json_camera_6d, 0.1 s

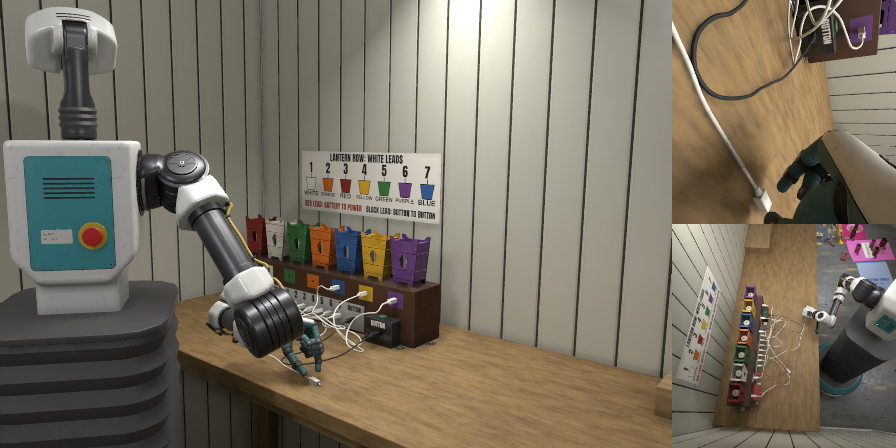R -57 316 1298, 38 83 -40, 80 -8 59, 11, tips 15 29 124, 15 65 125, 6 44 74, -10 40 66, -22 39 59. Base. Camera 530, 0 -99 -14
{"arm": {"position": [-0.057, 0.316, 1.298], "rotation": [-0.456, 0.548, 0.701, 0.804, -0.083, 0.588], "gripper": 0.011, "thumb": [0.015, 0.029, 0.124], "index": [0.015, 0.065, 0.125], "middle": [0.006, 0.044, 0.074], "ring": [-0.010, 0.040, 0.066], "little": [-0.022, 0.039, 0.059]}, "base": [0.000, 0.000, 0.000]}

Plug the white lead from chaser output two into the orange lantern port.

{"arm": {"position": [-0.053, 0.329, 1.299], "rotation": [-0.446, 0.546, 0.709, 0.815, -0.080, 0.574], "gripper": 0.011, "thumb": [0.015, 0.029, 0.124], "index": [0.015, 0.065, 0.125], "middle": [0.006, 0.044, 0.074], "ring": [-0.010, 0.040, 0.067], "little": [-0.021, 0.039, 0.059]}, "base": [0.000, 0.000, 0.000]}
